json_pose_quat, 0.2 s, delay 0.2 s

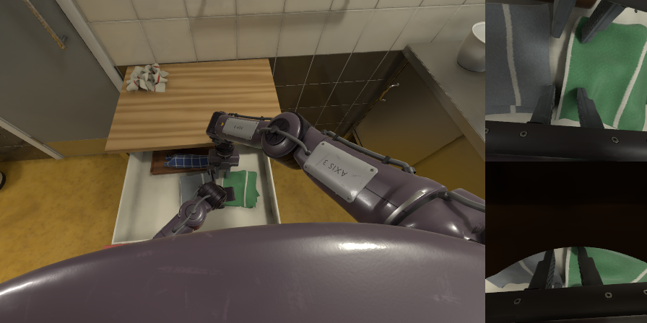R 467 40 31, -31 17 -93, -1 -99 -17, 29. L 381 43 33, 32 -9 -94, -1 -100 9, 29. Base. Camera 120 -6 785, 47 -5 -88, -11 -99 0
{"right": {"position": [0.467, 0.040, 0.031], "rotation": [0.086, -0.983, -0.010, 0.159], "gripper": 0.029}, "left": {"position": [0.381, 0.043, 0.033], "rotation": [0.045, 0.986, 0.003, 0.163], "gripper": 0.029}, "base": [0.000, 0.000, 0.000]}

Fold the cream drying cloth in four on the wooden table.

{"right": {"position": [0.468, 0.053, 0.045]}, "left": {"position": [0.382, 0.057, 0.047], "rotation": [0.034, 0.986, 0.001, 0.161]}}
